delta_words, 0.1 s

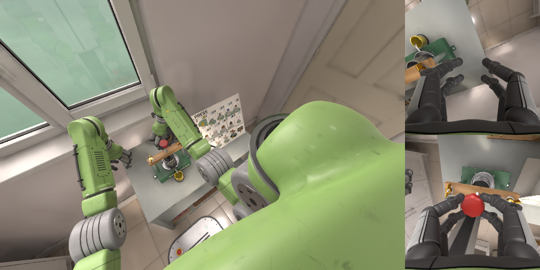R -189 591 383, -17 97 -16, 71 24 67, 26, tips 19 -21 145, 18 21 145, -18 21 145, -18 -21 145. L -374 619 288, 0 100 -1, -98 0 -18, 35, tips 19 25 146, 18 -26 146, -18 -25 146, -18 26 146. Base. Camera 854, 0 81 59, 100 0 0

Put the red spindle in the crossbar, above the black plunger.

R near 2 tipaway 0 close 15t499523489i501465482m501465482r501533484 L right 0 open 1t500500500i500499500m500500500r500501500 B500500500
